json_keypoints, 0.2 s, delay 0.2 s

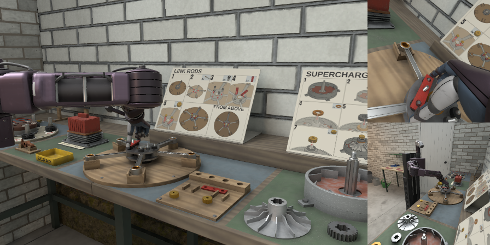R 509 -38 78, -8 16 -98, 88 47 0, 56, tips 13 -8 104, 13 85 105, 5 36 62, -8 34 54, -19 34 47. Base. Camera -120 -917 384, 69 69 -22, 70 -71 -1
{"arm": {"points": [519.4, -56.8, 196.4, 475.9, -55.6, 78.2, 542.9, -19.5, 78.5], "thumb": [12.6, -8.0, 104.0], "index": [12.8, 85.1, 105.1], "middle": [5.0, 36.5, 61.6], "ring": [-8.1, 33.9, 53.7], "little": [-18.5, 33.9, 47.1]}, "base": [0.0, 0.0, 0.000]}

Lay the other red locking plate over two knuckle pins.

{"arm": {"points": [519.8, -65.2, 228.5, 481.1, -62.3, 108.6, 550.4, -29.4, 111.6], "thumb": [12.5, -8.7, 104.1], "index": [12.8, 87.1, 105.1], "middle": [5.0, 36.7, 62.0], "ring": [-8.1, 33.7, 54.9], "little": [-17.5, 32.9, 50.1]}}
